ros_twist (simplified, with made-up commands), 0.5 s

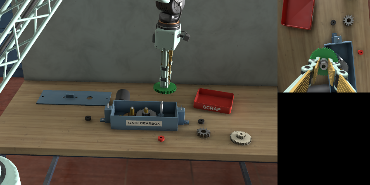R 625 -582 166, -2 1 -100, -96 26 2, 26. Base. Camera -731 -521 884, 87 3 -50, 4 -100 1

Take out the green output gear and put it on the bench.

twist: {linear: {x: 0.180, y: -0.035, z: -0.135}, angular: {x: 0.00, y: 0.00, z: 0.00}}
gripper: {position: 0.021}
cmd_vel: {linear: {x: 0.000, y: 0.000}, angular: {z: 0.000}}
